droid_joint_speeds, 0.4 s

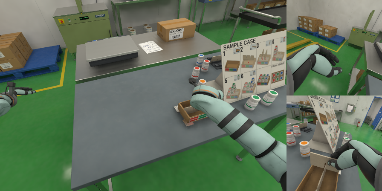R joints 64 18 -48 76 35 -109 159, 663 -67 111, 54 22 -81, 49 -87 9, 0, tips 13 34 104, 18 42 105, 3 45 105. L joints -14 75 14 76 45 -24 119, 442 745 131, 82 -9 -57, -10 -99 0, 14, tips 13 -26 104, 18 -53 106, 4 -53 105. Torso joints 222. Base. Head 20 36. Camera 154 33 569, 66 28 -70, 34 -94 -5

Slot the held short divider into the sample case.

[-0.03, -0.11, 0.12, -0.11, -0.04, -0.03, -0.04, 1.00, 0.000, 0.000, 0.000, 0.000, 0.000, 0.000, 0.000, 0.000, 0.000, 0.01, -0.01, -0.01, 0.00, -0.01, 0.00, 0.00, 0.83, 0.000, 0.000, 0.000, 0.000, 0.000, 0.000, 0.000, 0.000, 0.000, 0.003, 0.000, 0.000, 0.000, 0.00, 0.00]
